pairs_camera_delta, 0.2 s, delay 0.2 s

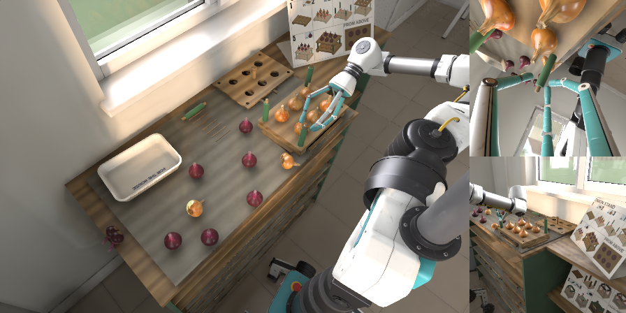R 263 -100 1063, -56 81 17, 70 57 -42, 27, tips 0 -43 200, 8 4 200, -8 4 200. Base. Camera 969, -1 -56 -83

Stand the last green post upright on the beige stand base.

position x=-59 y=-56 z=-45 rotation rx=+5.5 ry=+4.4 rz=-2.9 grip=+1 thumb thumb_x=+0 thumb_y=-1 thumb_z=+0 index index_x=+1 index_y=+1 index_z=+0 middle middle_x=+1 middle_y=+0 middle_z=+0 | base forward=+0 left=+0 turn_left=+0.0
